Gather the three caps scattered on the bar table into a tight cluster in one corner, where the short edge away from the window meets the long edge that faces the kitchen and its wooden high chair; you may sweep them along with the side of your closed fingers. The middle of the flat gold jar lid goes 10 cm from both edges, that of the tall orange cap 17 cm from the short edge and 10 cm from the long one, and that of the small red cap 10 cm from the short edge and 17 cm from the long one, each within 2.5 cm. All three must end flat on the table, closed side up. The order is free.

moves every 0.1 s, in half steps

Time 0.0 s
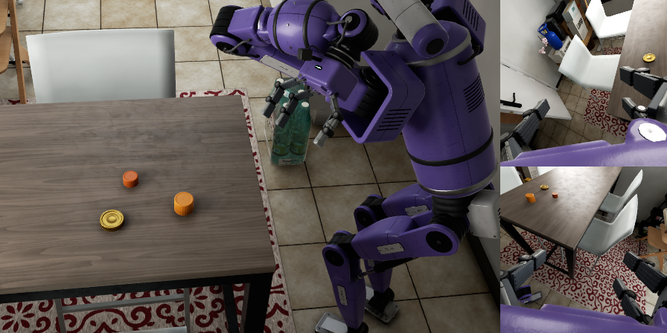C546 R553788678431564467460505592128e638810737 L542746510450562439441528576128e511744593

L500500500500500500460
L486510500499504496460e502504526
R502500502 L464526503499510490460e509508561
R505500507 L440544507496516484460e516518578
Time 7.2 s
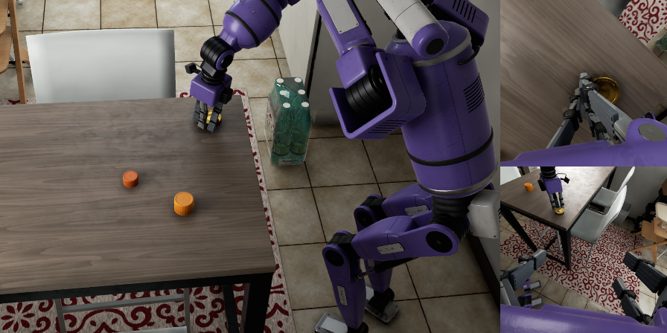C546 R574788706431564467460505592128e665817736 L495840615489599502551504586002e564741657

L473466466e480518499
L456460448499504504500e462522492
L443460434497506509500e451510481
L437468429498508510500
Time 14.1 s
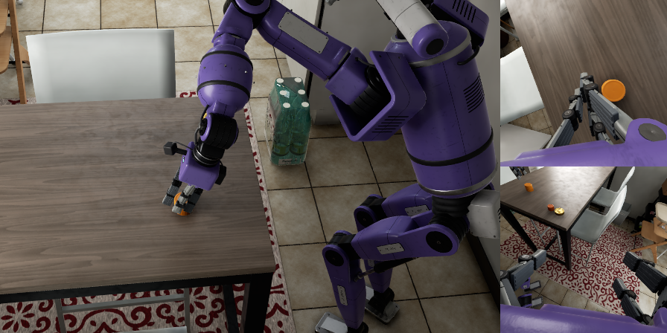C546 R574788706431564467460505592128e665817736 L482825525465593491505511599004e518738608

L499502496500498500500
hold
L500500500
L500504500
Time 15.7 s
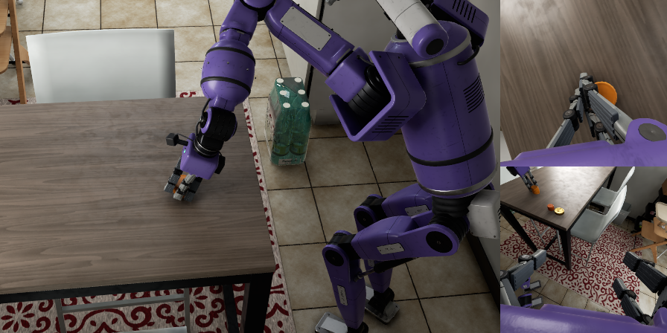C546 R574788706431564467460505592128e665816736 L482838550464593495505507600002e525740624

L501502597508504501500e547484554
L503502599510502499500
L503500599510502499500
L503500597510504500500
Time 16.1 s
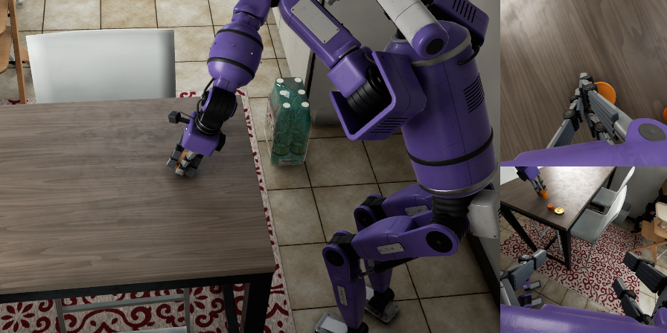C546 R574788706431564467460505592128e665816736 L482838572464593502507501600002e536738636

L503500597510504500500e551514553
L502502595508504499500e553526557
L501502597508504499500e555536556
L501502597510504499500e557546558
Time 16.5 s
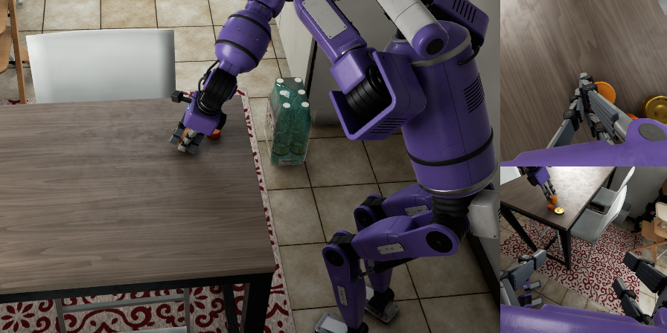C546 R574788706431564467460505592128e665816736 L482838593464593509510495599002e548742649

L501502585508502499500e552544547
L499502571506502499500e541524530
L496502555506502499500e527506516
L496500541506502499500e514482502
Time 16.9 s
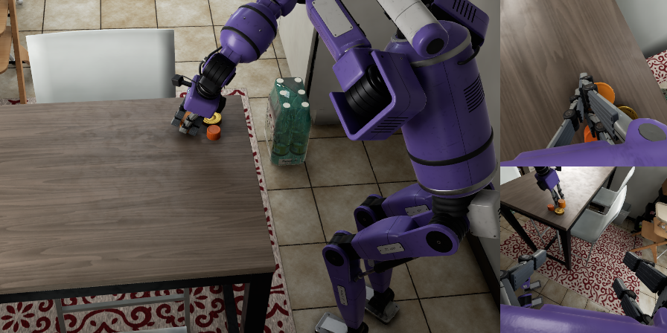C546 R574788706431564467460505592128e665816736 L482838609465593513512490599001e558748657

L498502529e508480497
L498500516
hold
L500502502
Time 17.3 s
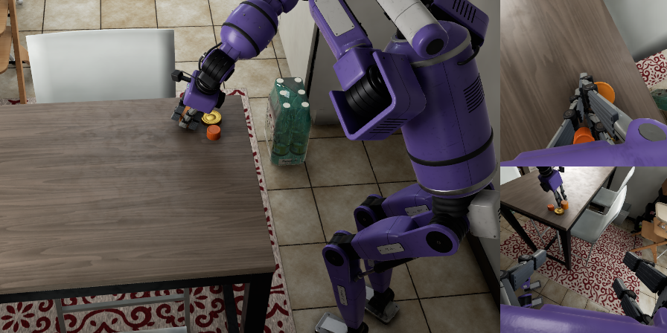C546 R574788706431564467460505592128e665817736 L482838614466593515512489599002e559746656

L500502500
hold
L500498498
L502478490e505502503
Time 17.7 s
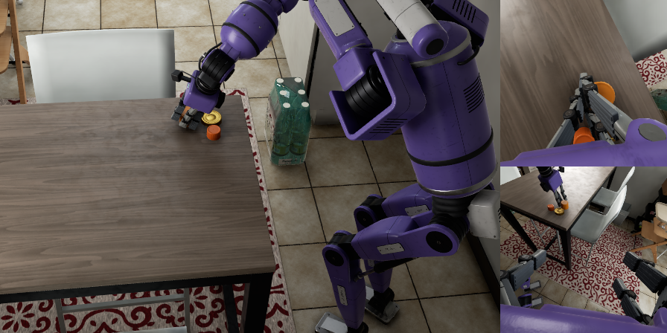C546 R574788706431564467460505592128e665817736 L482838613466593515512489599002e559746656

L507452479500500500540e508492501
L516436461500500500540e506486497
L524430446500500500540e501478492
L529434435500500500540
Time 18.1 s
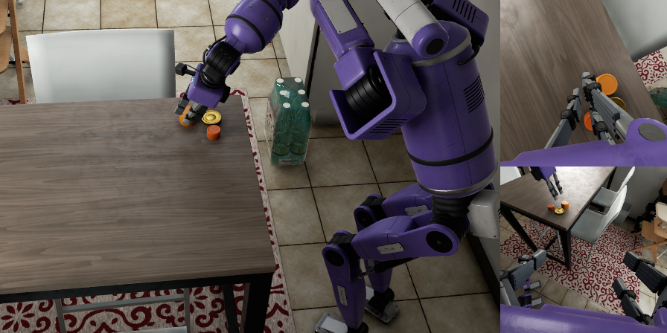C546 R574788706431564467460505592128e665817736 L485825605466593515512489599017e560743656

L532440428500500500540
L535446424500500500540
L537452424500500500540
L536460430500500500540e480452463
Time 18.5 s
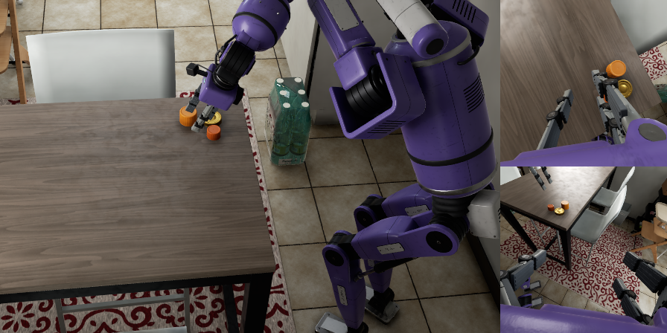C546 R574788706431564467460505592128e665817736 L493813589465592515512488599044e557733649

L529468439498500498540e475478471
L521478452498500498540e474506488
L513488468500500498540e479506493
L506494485500500500540
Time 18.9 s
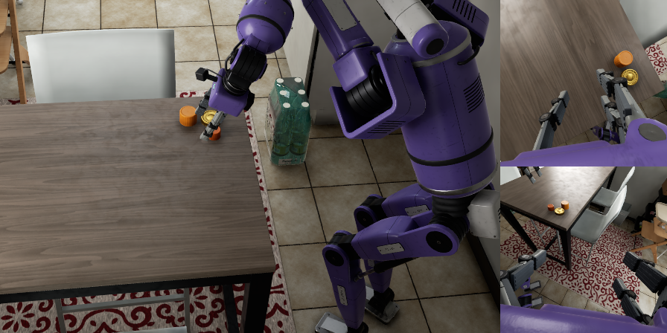C546 R574788706431564467460505592128e665817736 L499807578466593515513488599070e552730645

L503498495500500500540
L502500500500498500539
hold
hold
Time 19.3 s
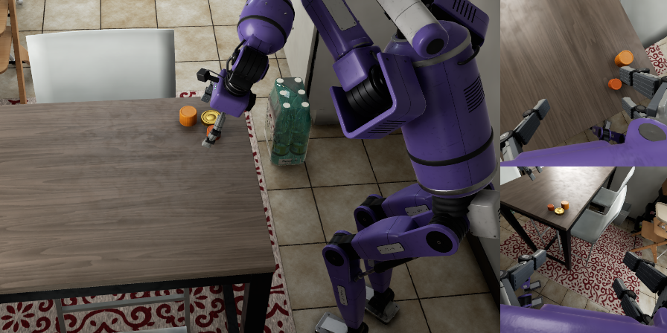C546 R574788706431564467460505592128e665817736 L499807578465593515512488599128e551730644

hold
hold
hold
hold
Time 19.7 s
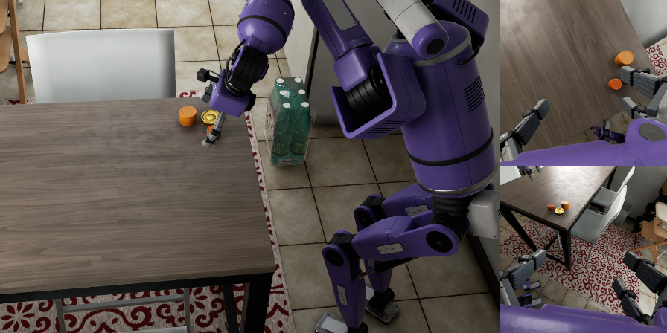C546 R574788706431564467460505592128e665816736 L499807578465593515512488599128e551730644

hold
hold
hold
hold
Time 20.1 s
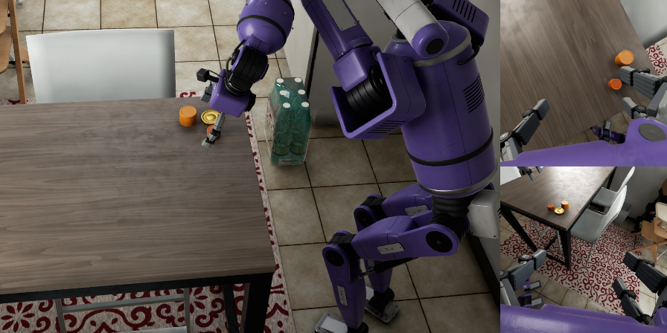C546 R574788706431564467460505592128e665816736 L499807578465593515512488599128e551730644

done
